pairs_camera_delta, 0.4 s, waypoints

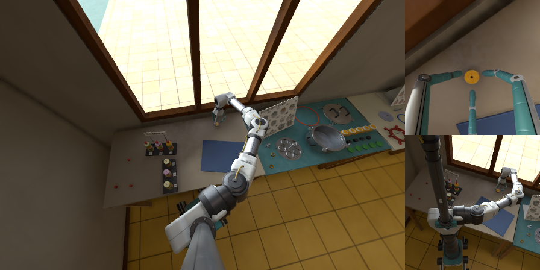R 133 -119 1256, 0 48 88, 63 68 -37, 58, tips 0 -35 199, 31 17 199, -31 18 199. Base. Camera 1093, 0 -48 -88

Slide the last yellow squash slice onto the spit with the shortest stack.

position x=-1 y=+15 z=+25 rotation rx=+0.0 ry=+0.1 rz=-0.1 grip=-8 thumb thumb_x=+0 thumb_y=+3 thumb_z=+1 index index_x=-2 index_y=-1 index_z=+0 middle middle_x=+4 middle_y=-2 middle_z=+0 | base forward=+0 left=+0 turn_left=+0.0
